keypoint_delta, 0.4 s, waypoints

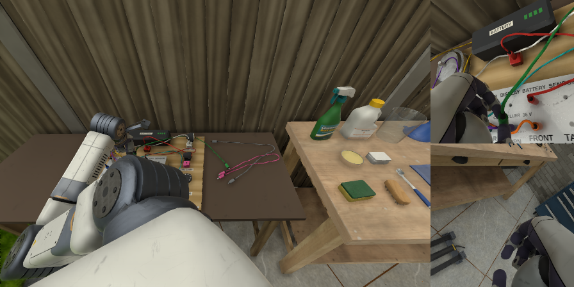R 538 355 -304, 0 100 0, 85 0 52, 6, tips 18 32 106, 18 62 108, 7 44 74, -10 40 66, -22 39 59. L -339 517 461, 6 98 -18, 42 -19 -89, 1, tips 18 -35 107, 18 -58 109, 7 -45 63, -10 -43 56, -22 -42 51. Base. Head 58 43. Camera 1448, 0 69 73, 100 0 0

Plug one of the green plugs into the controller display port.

R500501500496499497504499502t500500500i500500500m500500500r500500500l500500500 L473506512533495504550493499t502482489i504518488m500500500r500500500l501501501 B500500500 E499500
